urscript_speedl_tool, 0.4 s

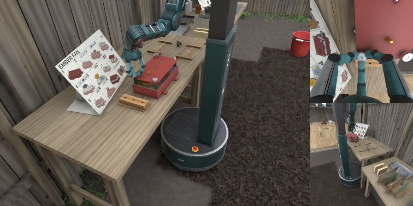R -145 603 970, 0 100 0, 53 0 -85, 18, tips 0 -17 151, 16 9 152, -14 8 151. Base. Camera 1543, -4 64 77, 100 6 0

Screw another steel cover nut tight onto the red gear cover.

speedl(in_tool([0.000, 0.000, 0.000, 0.00, 0.00, 0.00]), a=5)
rq_move(224)
set_thumb([0.000, -0.061, 0.034])
set_index([0.077, 0.046, 0.056])
set_middle([-0.073, 0.043, 0.055])
set_base([0.000, 0.000, 0.000])
